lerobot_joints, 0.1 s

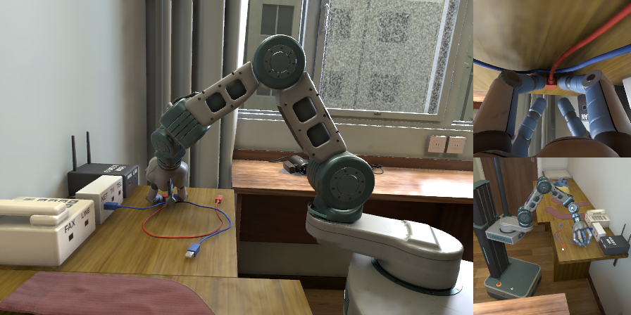R joints 0 -26 26 109 45 21 2, 698 -21 29, 48 -50 -72, 86 12 49, 35, tips 0 -27 157, 27 0 157, 0 27 157, -27 0 157. Torso joints 539. Base. Camera 167 639 321, 41 -89 -21, -90 -43 6
{"j1.pos": -0.3, "j2.pos": -25.5, "j3.pos": 26.3, "j4.pos": 108.9, "j5.pos": 45.1, "j6.pos": 20.9, "j7.pos": 1.6, "grip.pos": 22, "thumb_x.pos": 0.0, "thumb_y.pos": -26.8, "thumb_z.pos": 157.4, "index_x.pos": 26.7, "index_y.pos": 0.0, "index_z.pos": 157.3, "middle_x.pos": 0.0, "middle_y.pos": 26.9, "middle_z.pos": 157.1, "ring_x.pos": -26.8, "ring_y.pos": 0.0, "ring_z.pos": 157.3, "t1.pos": 538.6, "forward.pos": 0.0, "left.pos": 0.0, "turn_left.pos": 0.0}

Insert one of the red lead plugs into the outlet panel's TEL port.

{"j1.pos": -0.3, "j2.pos": -25.5, "j3.pos": 27.0, "j4.pos": 108.9, "j5.pos": 44.8, "j6.pos": 20.4, "j7.pos": 2.0, "grip.pos": 21, "thumb_x.pos": 0.0, "thumb_y.pos": -24.6, "thumb_z.pos": 157.6, "index_x.pos": 24.6, "index_y.pos": 0.0, "index_z.pos": 157.4, "middle_x.pos": 0.0, "middle_y.pos": 24.9, "middle_z.pos": 157.4, "ring_x.pos": -24.4, "ring_y.pos": 0.0, "ring_z.pos": 157.6, "t1.pos": 538.5, "forward.pos": 0.0, "left.pos": 0.0, "turn_left.pos": 0.0}
